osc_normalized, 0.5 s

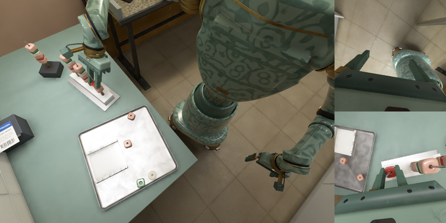R 450 -439 887, 43 -4 -90, -9 -100 0, 27. L 305 323 674, 0 0 -100, 0 -100 0, 110. Base. Camera 606 -28 1413, -37 -19 -91, -54 84 5

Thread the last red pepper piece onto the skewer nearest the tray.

[-0.006, -0.002, -0.124, 0.000, 0.000, 0.000, 0.61, 0.000, 0.000, 0.000, 0.000, 0.000, 0.000, -1.00, 0.000, 0.000, 0.000]
